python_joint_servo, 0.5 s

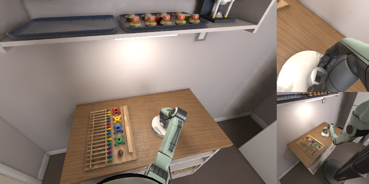R joints 39 21 87 21 -79 -35, 592 -306 48, -3 1 -100, 100 -4 -3, 43, tips 27 8 149, 30 71 147, 7 68 145, -13 52 68. Torso joints 723. Base. Head -11 43. Camera 104 -13 849, 72 -14 -68, -19 -98 0
arm.servo_j([0.683, 0.361, 1.520, 0.368, -1.386, -0.615])
arm.gripper.move(0.043)
arm.move_thumb(0.027, 0.008, 0.149)
arm.move_index(0.030, 0.071, 0.147)
arm.move_middle(0.007, 0.068, 0.145)
arm.move_ring(-0.013, 0.052, 0.068)
torso.move(0.723)
base.move(0.000, 0.000, 0.000)
head.move(-0.191, 0.752)

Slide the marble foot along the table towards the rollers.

arm.servo_j([0.666, 0.494, 1.298, 0.414, -1.299, -0.711])
arm.gripper.move(0.028)
arm.move_thumb(0.023, 0.057, 0.140)
arm.move_index(0.029, 0.063, 0.144)
arm.move_middle(0.007, 0.066, 0.143)
